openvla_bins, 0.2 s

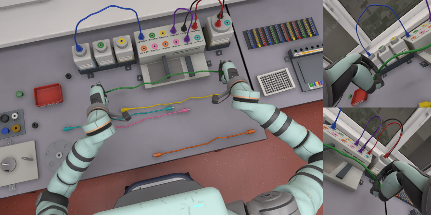R 206 -124 1027, -17 -3 99, 0 -100 -3, 0, tips 15 32 90, 16 46 91, 6 38 53. L -193 -45 973, 4 -6 100, 40 92 4, 0, tips 15 -32 91, 16 -47 92, 5 -38 53. Base. Camera 1801, 0 -26 -97

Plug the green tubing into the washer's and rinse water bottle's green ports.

101 108 119 136 90 155 0 128 128 128 129 127 127 128 128 128 122 105 114 153 159 104 0 128 126 127 128 130 127 128 128 128 128 128 128
